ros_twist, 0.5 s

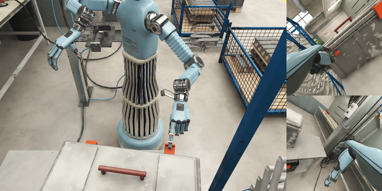R 592 87 411, 0 0 -100, 100 0 0, 108, tips 16 23 126, 25 155 127, 7 155 127, -11 156 122, -28 156 103. L 437 665 205, 21 16 -96, -78 -57 -27, 0, tips 35 -118 86, 32 -169 125, 6 -63 69, -9 -58 64, -21 -58 56. Camera 967 988 1012, -52 -52 -68, -70 71 0

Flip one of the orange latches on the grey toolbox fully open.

right_twist: {linear: {x: 0.000, y: 0.000, z: 0.000}, angular: {x: 0.00, y: 0.00, z: 0.00}}
right_gripper: {position: 0.108}
right_thumb: {thumb_x: 0.000, thumb_y: 0.000, thumb_z: 0.000}
right_index: {index_x: 0.000, index_y: 0.000, index_z: 0.000}
right_middle: {middle_x: 0.000, middle_y: 0.000, middle_z: 0.000}
right_ring: {ring_x: 0.000, ring_y: 0.000, ring_z: 0.000}
right_little: {little_x: 0.000, little_y: 0.000, little_z: 0.000}
left_twist: {linear: {x: -0.001, y: -0.004, z: 0.046}, angular: {x: 0.00, y: 0.00, z: 0.00}}
left_gripper: {position: 0.000}
left_thumb: {thumb_x: 0.000, thumb_y: 0.000, thumb_z: 0.000}
left_index: {index_x: 0.001, index_y: 0.005, index_z: 0.005}
left_middle: {middle_x: 0.000, middle_y: 0.000, middle_z: 0.000}
left_ring: {ring_x: 0.000, ring_y: 0.000, ring_z: 0.000}
left_little: {little_x: 0.000, little_y: 0.000, little_z: 0.000}
